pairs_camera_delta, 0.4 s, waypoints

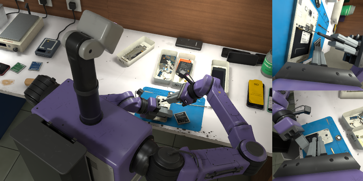R 148 38 1420, -65 26 71, 39 -69 61, 7. L 144 100 1422, 88 26 40, 47 -54 -69, 0. Base. Camera 1165, 0 -66 -75

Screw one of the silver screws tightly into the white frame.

R: position x=+0 y=+3 z=+3 grip=-7 | L: position x=+0 y=+0 z=+0 | base forward=+0 left=+0 turn_left=+0.0
